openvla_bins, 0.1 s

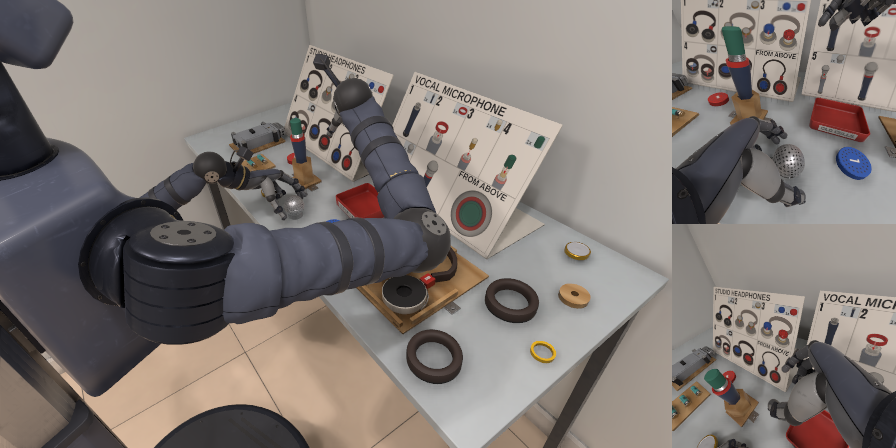R 9 -232 974, -43 33 84, 67 -51 54, 29, tips 15 16 124, 15 78 126, 6 44 74, -10 40 66, -22 39 60. L -112 -52 1043, 63 73 26, -41 60 -69, 80, tips 15 2 125, 24 -93 126, 6 -93 125, -10 -40 66, -21 -39 60. Base. Camera 637, -9 -78 -62

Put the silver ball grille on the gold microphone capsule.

128 128 128 128 128 128 78 128 128 128 128 128 128 128 128 128 128 128 128 128 128 128 128 128 128 128 128 128 183 128 126 128 128 130 128 128 129 128 128 128 127 127 128 127 128 128 128
